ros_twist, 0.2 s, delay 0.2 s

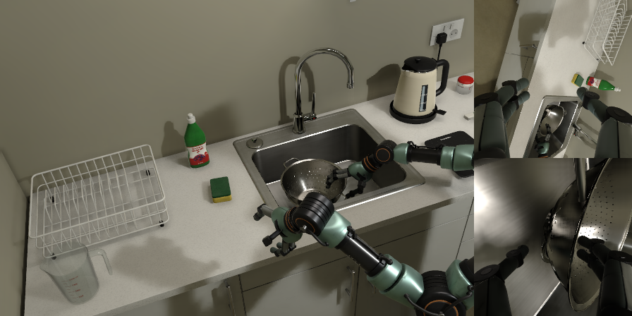R 634 -218 813, 61 20 -77, 72 26 64, 76, tips 0 -47 146, 12 46 146, -12 46 146. L 664 307 1110, 61 -24 -75, 69 -30 66, 74, tips 0 47 145, 12 -45 146, -12 -45 147. Camera 276 1029 2021, 41 -66 -62, -88 -45 -10

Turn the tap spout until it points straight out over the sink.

right_twist: {linear: {x: -0.049, y: -0.066, z: 0.188}, angular: {x: -0.23, y: -0.04, z: 0.33}}
right_gripper: {position: 0.080}
right_thumb: {thumb_x: 0.000, thumb_y: 0.000, thumb_z: 0.000}
right_index: {index_x: 0.000, index_y: 0.000, index_z: 0.000}
right_middle: {middle_x: 0.000, middle_y: 0.000, middle_z: 0.000}
left_twist: {linear: {x: 0.000, y: 0.000, z: 0.000}, angular: {x: 0.00, y: 0.00, z: 0.00}}
left_gripper: {position: 0.074}
left_thumb: {thumb_x: 0.000, thumb_y: 0.000, thumb_z: 0.000}
left_index: {index_x: 0.000, index_y: 0.000, index_z: 0.000}
left_middle: {middle_x: 0.000, middle_y: 0.000, middle_z: 0.000}
